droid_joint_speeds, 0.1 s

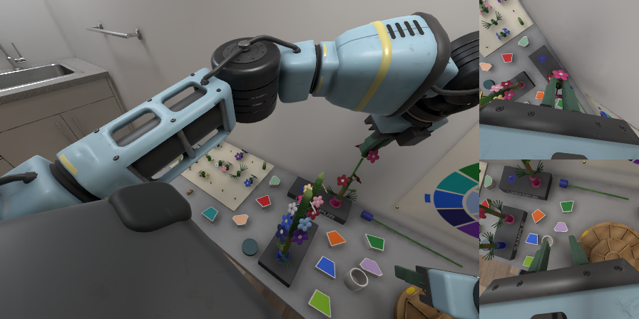R joints 128 43 -105 128 -114 62 58, 474 -100 147, 41 28 -87, 56 -83 0, 38. L joints 132 5 -96 60 -96 98 103, 638 75 254, 23 28 -93, 77 -64 0, 13. Torso joints 399. Base. Head 44 42. Camera 177 58 523, 53 52 -67, 70 -71 0

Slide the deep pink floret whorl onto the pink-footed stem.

[0.00, 0.01, 0.00, 0.00, 0.00, 0.00, -0.01, 0.65, -0.08, 0.02, -0.04, 0.05, -0.05, -0.07, 0.05, 1.00, 0.000, 0.000, 0.000, 0.00, 0.00, 0.00]
